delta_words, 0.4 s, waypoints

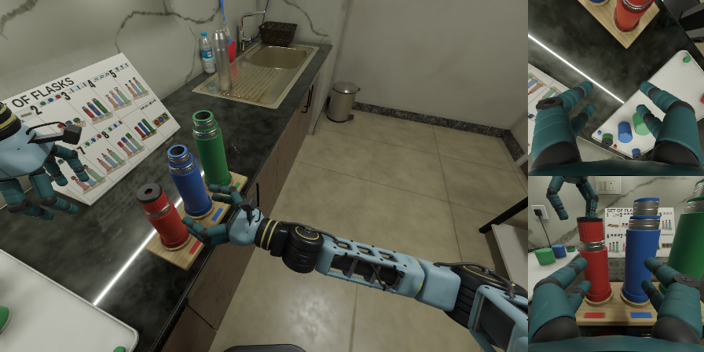R -129 391 262, -92 0 40, 40 0 92, 75, tips 19 -46 131, 19 45 131, -19 46 131, -19 -46 131. L -357 305 237, 1 100 0, 29 0 -96, 61, tips 19 39 131, 19 -38 131, -19 -38 131, -19 38 131. Base. Camera 1368, 0 74 68, 100 0 0

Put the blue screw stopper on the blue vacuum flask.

R right 18 up 18 away 46 tipaway 0 open 1t500500500i500500500m500500500r500500500 L left 124 down 22 near 59 ccw 29 tipleft 1 close 1t500501500i500501500m500500500r500500500 B500500500
